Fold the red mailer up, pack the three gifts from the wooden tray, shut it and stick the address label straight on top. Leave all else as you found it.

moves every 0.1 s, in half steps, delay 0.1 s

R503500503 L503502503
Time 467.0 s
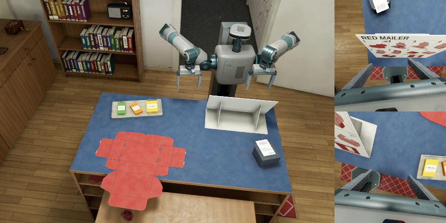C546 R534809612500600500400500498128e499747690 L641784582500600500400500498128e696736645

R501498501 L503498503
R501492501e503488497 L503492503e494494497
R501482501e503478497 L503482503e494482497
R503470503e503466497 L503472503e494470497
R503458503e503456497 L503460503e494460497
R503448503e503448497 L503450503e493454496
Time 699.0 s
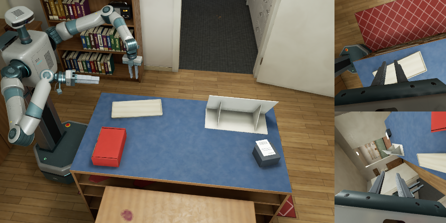C546 R401746563595524518470582549040e309776490 L441808645500600500597500478028e401726719

B495576489
B496574488
B497572489
B498571489
B499570489
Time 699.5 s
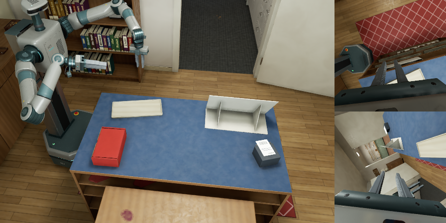C546 R406746596596524513472582550040e311776527 L449807676500600500596500473028e413726751

B500567490
B500565492
B501562492
B501559491
B500555491
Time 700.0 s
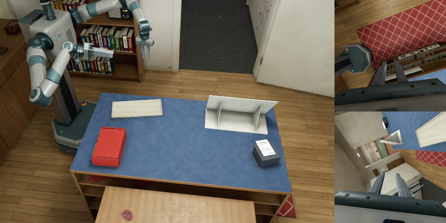C546 R412745622597524510474582551040e313777552 L458807701500600500595500470028e424727772

B499551492
B499546492
B499542492
B498538493
B498534494
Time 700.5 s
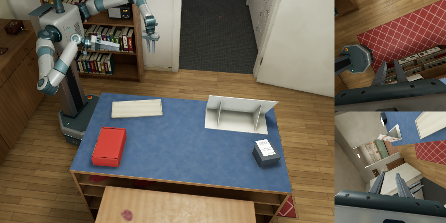C546 R419746643597525507475582552040e316778580 L467808720500600500594500467028e436728794

B498530494
B498525495
B499520497
B500515498
B500510498
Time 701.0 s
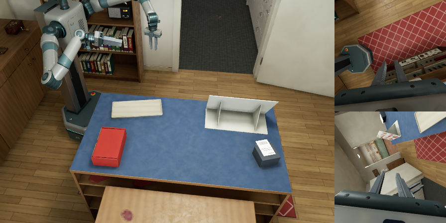C546 R421746653597524506476582552040e318778590 L471807730500600500594500466028e441728803

hold
B501501499
B505502499
B509504499
B514506498
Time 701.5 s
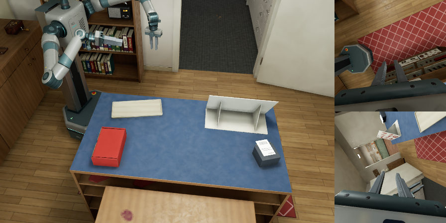C546 R423746653597524505477582552040e320778592 L472807730501600500594500465028e444727804

B519508497
B524510497
B528511496
B532512495
B536514494
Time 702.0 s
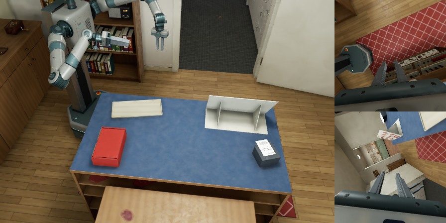C546 R436746652597524504477582553040e332778592 L487807727500600500593500464028e459728802

B539516494
B542517494
B546518494
B550520493
B552521492
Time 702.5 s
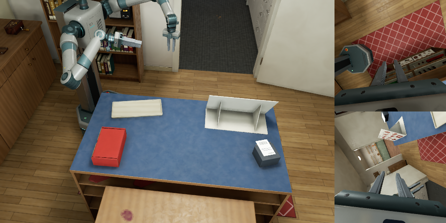C546 R456746649597524502478582553040e348778591 L508807723500600500593500462028e479728799

B554522491
B560523488
L501498521497500500500 B560524491
B559524493
B559525492
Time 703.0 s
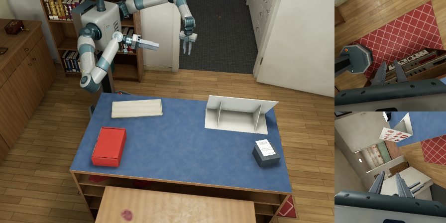C546 R489746643597525498480582554040e383776588 L544808715500600500591500458028e519726795

B563526493
B562524491
B561523490
B560523490
B560524491
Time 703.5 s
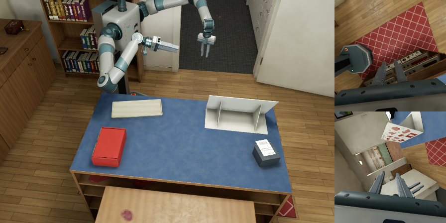C546 R520746634597524495482582555040e408776584 L577807705501600500590500455028e555725786

B559524492
B558524492
B557522491
B555521491
B552521492
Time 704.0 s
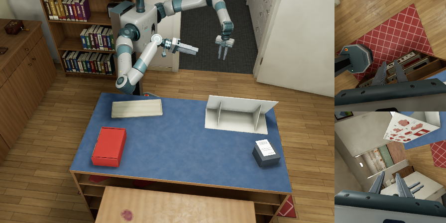C546 R547746628597525492483582555040e431776581 L607808697500600500588500453028e583725779

B549520493
B547519493
B544517494
B540516494
B536514495
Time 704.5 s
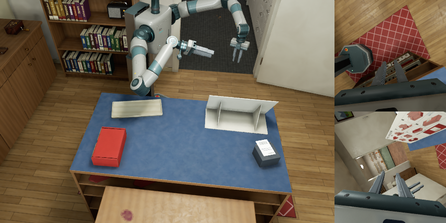C546 R573747620596525490485582555040e458776576 L634808688500600500587500451028e616725770

B532513495
B528512496
B524510496
B519508497
B515506498
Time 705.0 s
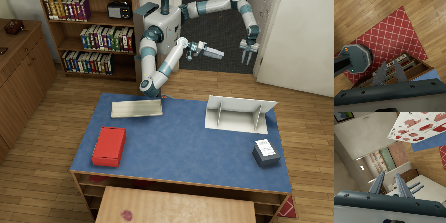C546 R586746616596525488486582556040e470776574 L649808682500600500586500449028e632725765

B510504498
B506502499
hold
hold
hold
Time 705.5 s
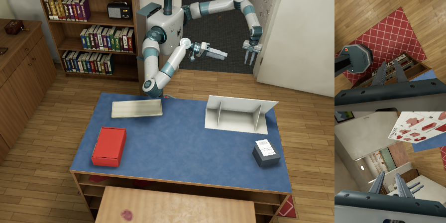C546 R589746615596524488486582556040e473776573 L651808681500600500586500449028e635725764

hold
hold
hold
B504502500
B513506499
